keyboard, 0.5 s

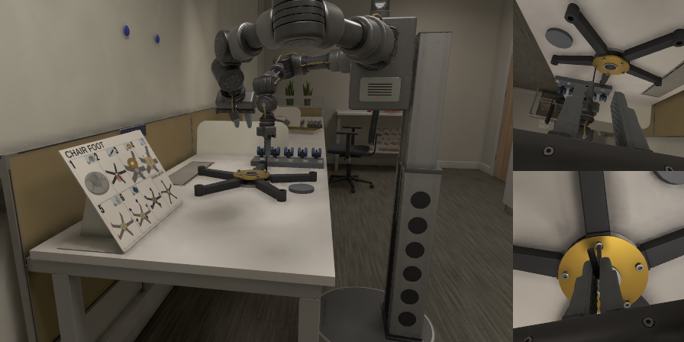R 48 297 1559, 1 100 0, 23 0 -97, 5. L -41 123 1140, 17 71 69, -97 0 24, 30. Base. Camera 429, 0 24 97, 100 0 0

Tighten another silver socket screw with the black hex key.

R> a2 r4 w2 q49 x5
